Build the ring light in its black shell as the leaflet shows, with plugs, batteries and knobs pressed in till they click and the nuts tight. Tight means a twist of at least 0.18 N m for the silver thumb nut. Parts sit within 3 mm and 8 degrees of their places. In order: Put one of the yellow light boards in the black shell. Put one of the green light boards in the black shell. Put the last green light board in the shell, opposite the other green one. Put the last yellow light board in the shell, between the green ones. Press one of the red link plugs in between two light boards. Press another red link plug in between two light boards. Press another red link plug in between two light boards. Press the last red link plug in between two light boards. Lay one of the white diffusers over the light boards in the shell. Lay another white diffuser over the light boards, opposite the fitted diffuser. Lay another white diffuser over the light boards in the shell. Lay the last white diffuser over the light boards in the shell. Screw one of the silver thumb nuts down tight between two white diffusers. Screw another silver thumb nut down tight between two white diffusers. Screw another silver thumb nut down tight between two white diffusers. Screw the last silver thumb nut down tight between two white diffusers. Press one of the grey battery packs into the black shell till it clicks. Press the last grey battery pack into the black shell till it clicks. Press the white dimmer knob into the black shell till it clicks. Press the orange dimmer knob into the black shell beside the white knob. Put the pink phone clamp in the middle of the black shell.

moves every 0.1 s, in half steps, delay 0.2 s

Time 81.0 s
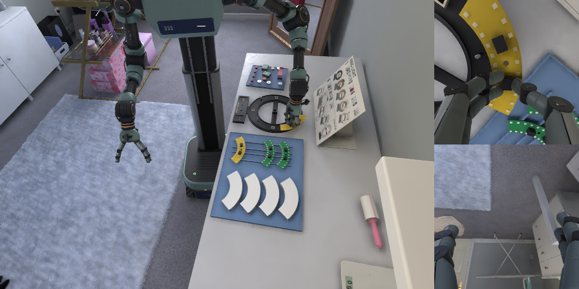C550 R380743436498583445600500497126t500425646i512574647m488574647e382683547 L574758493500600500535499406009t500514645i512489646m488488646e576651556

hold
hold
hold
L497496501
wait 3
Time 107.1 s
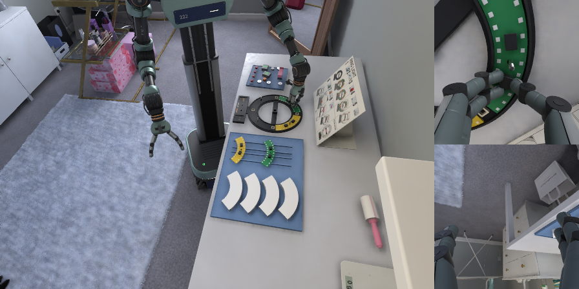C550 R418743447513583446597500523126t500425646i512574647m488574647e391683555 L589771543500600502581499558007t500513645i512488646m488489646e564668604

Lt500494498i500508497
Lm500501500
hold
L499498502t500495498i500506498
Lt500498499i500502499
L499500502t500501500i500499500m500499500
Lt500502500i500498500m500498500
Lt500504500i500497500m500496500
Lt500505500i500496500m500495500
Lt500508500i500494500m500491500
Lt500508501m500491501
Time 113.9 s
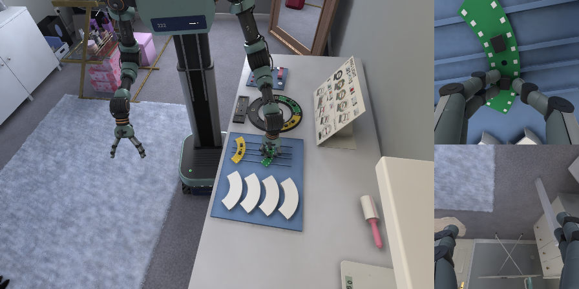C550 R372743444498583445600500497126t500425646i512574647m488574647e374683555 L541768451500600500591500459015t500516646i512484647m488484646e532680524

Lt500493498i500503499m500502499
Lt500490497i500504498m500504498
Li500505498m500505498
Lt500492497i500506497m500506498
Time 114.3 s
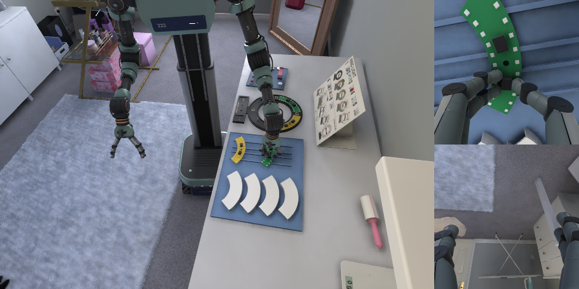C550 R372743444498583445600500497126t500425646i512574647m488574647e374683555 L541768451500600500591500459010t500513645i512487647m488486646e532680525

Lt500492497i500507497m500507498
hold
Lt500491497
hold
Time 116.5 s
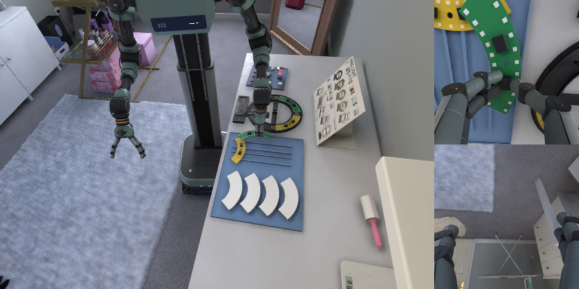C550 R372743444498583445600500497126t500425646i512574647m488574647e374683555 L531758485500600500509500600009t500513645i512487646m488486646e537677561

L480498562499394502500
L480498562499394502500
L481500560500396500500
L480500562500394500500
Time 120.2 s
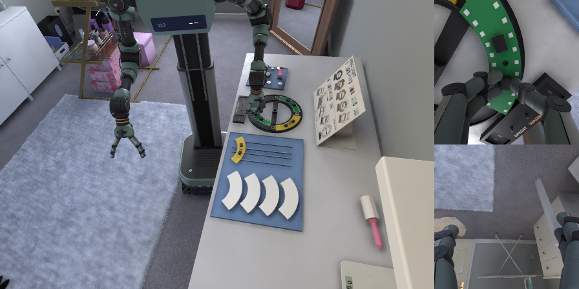C550 R372743444498583445600500497126t500425646i512574647m488574647e374683555 L530763522500600500408500461009t500512645i512486646m488486646e539661587

L500510500
L499510502
L499510502
L499510502
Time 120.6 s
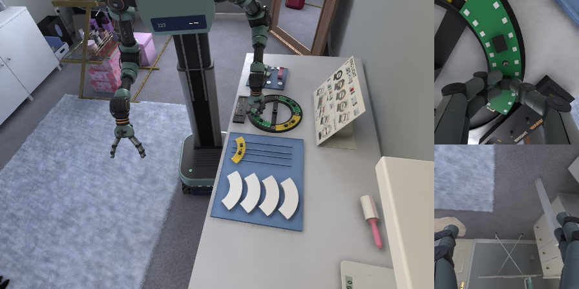C550 R372743444498583445600500497126t500425646i512574647m488574647e374683555 L530766522500600500408500461009t500512645i512486646m488486646e538662587

L500510500
L500510500
L500510500
L499510502
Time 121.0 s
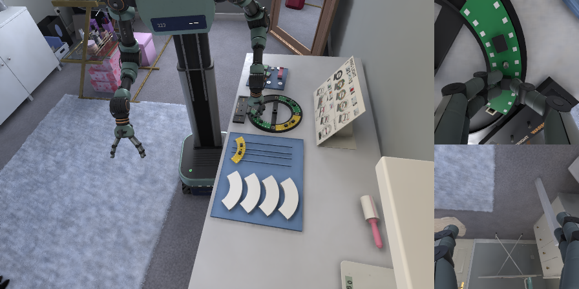C550 R372743444498583445600500497126t500425646i512574647m488574647e374683555 L530768522500600500408500461009t500512645i512486646m488486646e537663586

L499510502
hold
L500502500
hold
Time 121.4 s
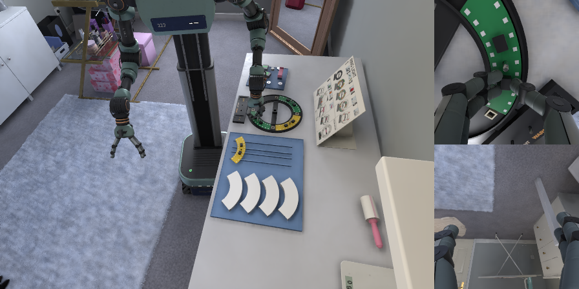C550 R372743444498583445600500497126t500425646i512574647m488574647e374683555 L530771522500600500408500461009t500512645i512487646m488486646e535664585

hold
Lt500495498i500503499m500504499
Lt500499500i500501500m500501500
Lt500501500i500499500m500499500
Lt500503500i500497500m500497500
Lt500504500i500496500m500496500
Lt500507500i500495500m500495500
Lt500508500i500494500m500497500
Lt500508500i500494500m500498500
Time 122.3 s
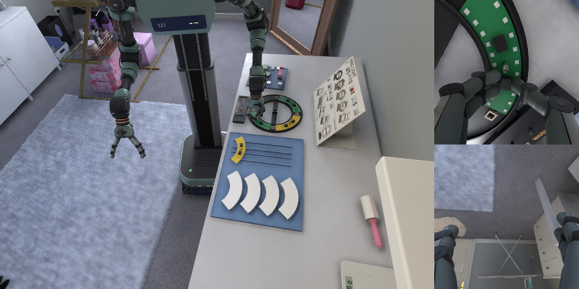C550 R372743444498583445600500497126t500425646i512574647m488574647e374683555 L530771522500600500408500461016t500516645i512483646m488482646e535664585

hold
Lt500508502i500495501m500498501
L498496499t500506502i500497501
L498488499t500501501i500500501m500502500
L498474499500502500500t500496499i500504499m500505498
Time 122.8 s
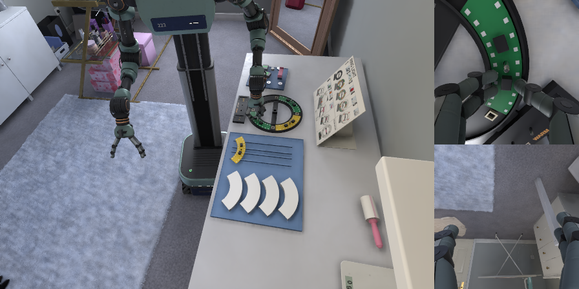C550 R372743444498583445600500497126t500425646i512574647m488574647e374683555 L530771522500600500408500461021t500519644i512480645m488481646e535664585

L498454499500504500500t500491497i500507498m500508497
L495444488500522500500t500501501i500500501m500498500
L488452468500556500500i500498501
L483470452500584500500m500495502
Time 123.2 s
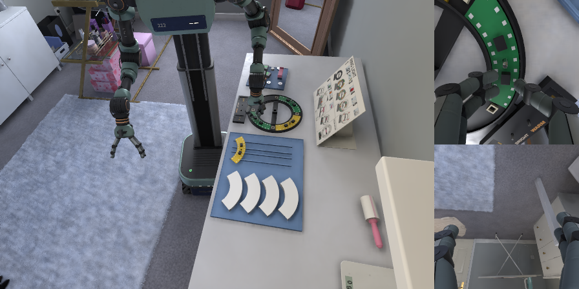C550 R372743444498583445600500497126t500425646i512574647m488574647e374683555 L530763522500600500406500465014t500515643i512483645m488485645e540661587

L478486443500598500500
L476496439500604500500
L473500440500606500500
L475500441500608500500
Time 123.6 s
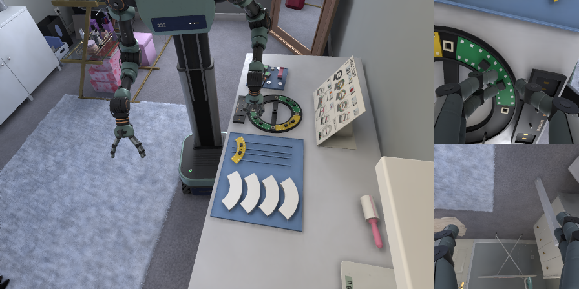C550 R372743444498583445600500497126t500425646i512574647m488574647e374683555 L526758511500600500404500527023t500520645i512480646m488480647e535667581

L475498441500608500500
L476498439500610500500
L477500442500608500500
L478500440500610500500
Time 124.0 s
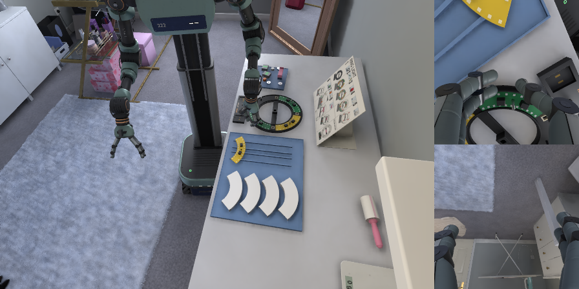C550 R372743444498583445600500497126t500425646i512574647m488574647e374683555 L521758499500600500444500583023t500521645i512480646m488480647e529674574

L477498442500610500500
L477498442500608500500
L478498445500606500500
L478498445500606500500
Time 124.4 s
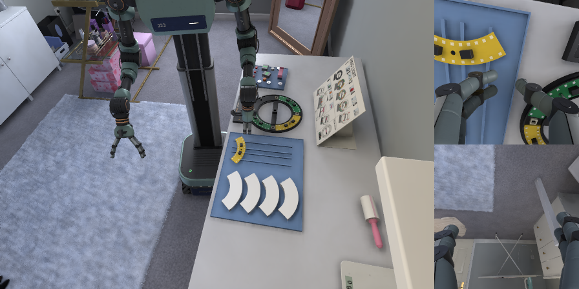C550 R372743444498583445600500497126t500425646i512574647m488574647e374683555 L515758485500600500531500595023t500521645i512480646m488480647e519682560

L478498445500608500500
L478498445500608500500
L478498443497608501500
L478500447499600502500
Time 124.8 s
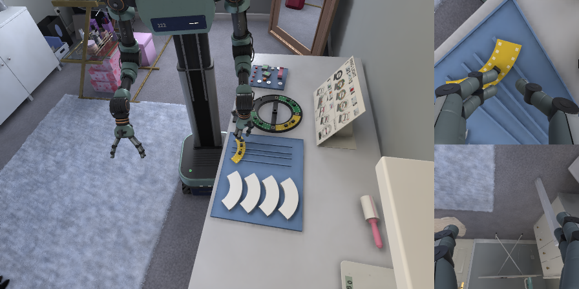C550 R372743444498583445600500497126t500425646i512574647m488574647e374683555 L510758472500600501590500544023t500521645i512480646m488480647e512685548

L483498457500588500500
L486498467500568500500
L491498479498548499500
L495498488498528499500
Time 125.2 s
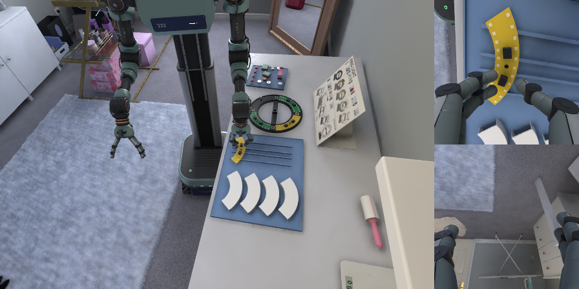C550 R372743444498583445600500497126t500425646i512574647m488574647e374683555 L506758462500600501597500476023t500521645i512480646m488480647e508685539

L497498496500512500500
L500498500
hold
hold
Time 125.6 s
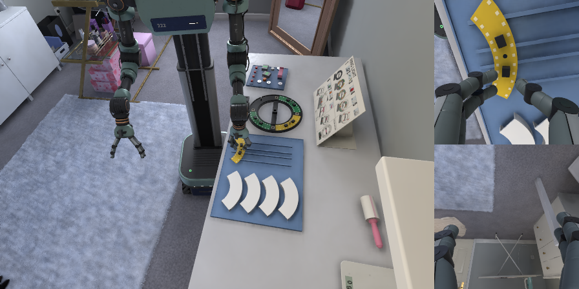C550 R372743444498583445600500497126t500425646i512574647m488574647e374683555 L505758459500600500591500459023t500521645i512480646m488480647e507685537

L501508503
L501516503
L499526502
L499532502497502501500
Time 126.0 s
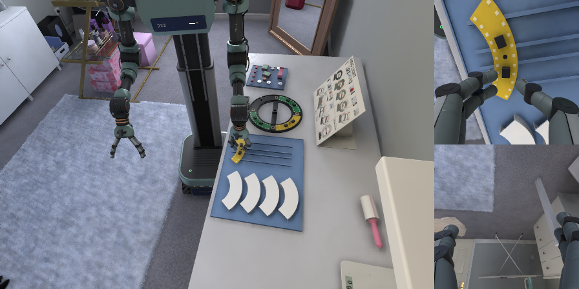C550 R372743444498583445600500497126t500425646i512574647m488574647e374683555 L505760459500600501591500459023t500521645i512480646m488480647e507685537

L499532502
L501526503500500500500
L502518501
L500510500
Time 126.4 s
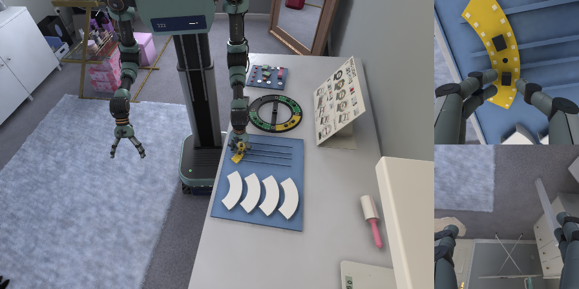C550 R372743444498583445600500497126t500425646i512574647m488574647e374683555 L505767459500600500591500458023t500521645i512480646m488480647e507685535

L500504500
hold
L501500503
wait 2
Lm500499500
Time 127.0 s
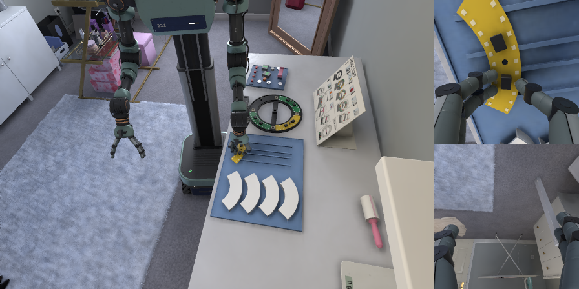C550 R372743444498583445600500497126t500425646i512574647m488574647e374683555 L505768459500600500591500459023t500521645i512480646m488480647e507685534

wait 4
L501500503t500495500i500504500m500504500
hold
Lt500495500i500504500m500504500
Lt500501500i500504500m500504500
Li500504500m500504500
Li500504500m500504500
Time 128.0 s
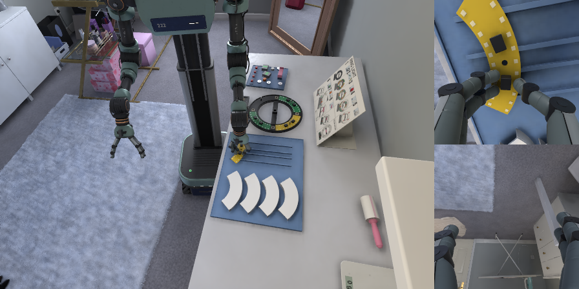C550 R372743444498583445600500497126t500425646i512574647m488574647e374683555 L505769459500600500591500459016t500517646i512484646m488484646e507685535

Li500504500m500504500
Li500499500m500504500
Lm500504500
Lt500495499i500501500m500501500
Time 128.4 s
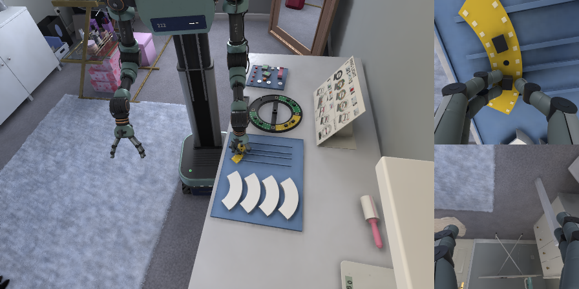C550 R372743444498583445600500497126t500425646i512574647m488574647e374683555 L505768459500600500591500459015t500520646i512488646m488488646e507685535

Lt500492497i500505498m500503498
Lt500496498i500503499m500501499
L499498502t500501500i500499500m500501500
Lt500503500i500497500m500499500
Lt500504500i500496500m500497500
Lt500504500i500495500m500496500
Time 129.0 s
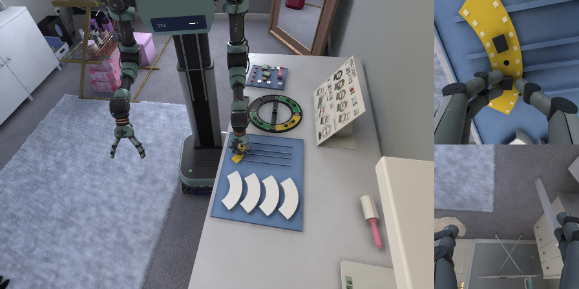C550 R372743444498583445600500497126t500425646i512574647m488574647e374683555 L505769459500600500591500459015t500520646i512487646m488488646e507685535

Lt500501500i500495500m500493500
Lt500498500
hold
hold
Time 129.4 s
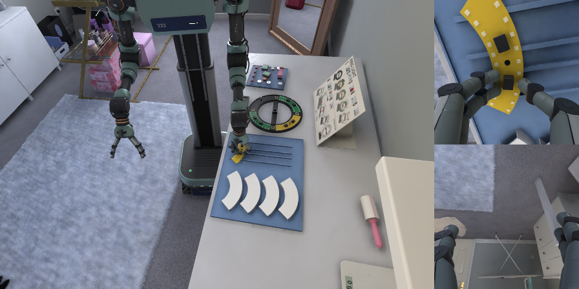C550 R372743444498583445600500497126t500425646i512574647m488574647e374683555 L505768459500600500591500459023t500524646i512483646m488484646e507685535

Li500499501
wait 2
L501492503
L501482503
L501468503
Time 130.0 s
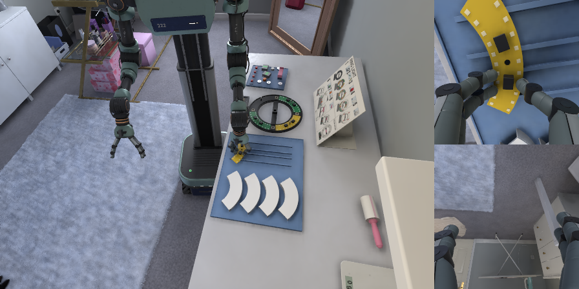C550 R372743444498583445600500497126t500425646i512574647m488574647e374683555 L505768459500600500591500459024t500521646i512480647m488481646e507685535

L501458503
L501456503
L501462503
L500478500
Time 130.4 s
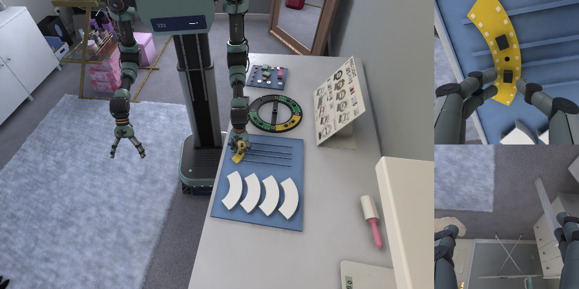C550 R372743444498583445600500497126t500425646i512574647m488574647e374683555 L505762459500600500591500459024t500521646i512480647m488481646e507685537

L500492500
hold
hold
L502506501
